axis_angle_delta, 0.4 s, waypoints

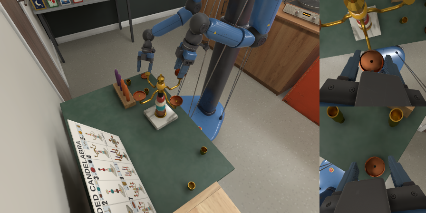R 405 -194 796, 36 30 -88, 64 -77 0, 68. L 375 141 1012, 24 -9 -97, -34 -94 0, 53. Base. Camera 783 640 1519, -33 -55 -77, -86 51 0

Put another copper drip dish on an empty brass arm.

right position: 0.0 0.0 0.0
left position: 0.0 0.0 -0.3; rotation: -0.38 -0.37 -0.85 0.2; gripper: 4.4
base: 0.0 0.0 0.0
